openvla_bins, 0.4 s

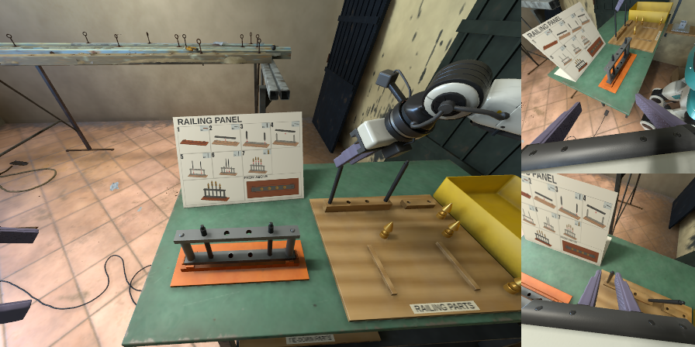R 221 -34 518, -18 31 93, 95 -20 25, 32. L -353 140 296, 56 29 78, 61 49 -62, 128. Base. Camera 525, 0 -78 -63

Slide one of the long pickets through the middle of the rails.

134 123 137 129 129 129 64 128 128 128 128 128 128 255 128 128 128
